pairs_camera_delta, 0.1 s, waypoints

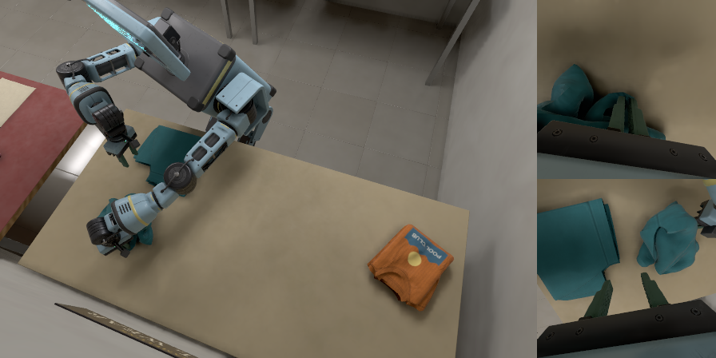R -512 -78 1203, -2 56 83, -33 77 -54, 50. L -552 265 1256, 1 45 89, -81 52 -26, 8. Base. Camera 1239, -3 -45 -89

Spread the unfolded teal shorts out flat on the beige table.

R: position x=+0 y=+1 z=+0 rotation rx=-0.3 ry=+0.5 rz=+0.2 | L: position x=+0 y=+1 z=+2 rotation rx=-0.4 ry=+0.0 rz=+0.1 grip=+1 | base forward=+0 left=+0 turn_left=+0.0
